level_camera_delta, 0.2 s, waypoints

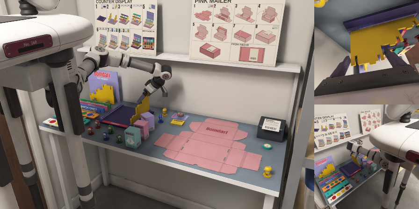R -99 614 1453, -57 76 30, -46 0 -89, 100. Base. Camera 737, -2 41 91, 100 4 0

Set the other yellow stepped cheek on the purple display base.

R504495498500500500500 B500500500
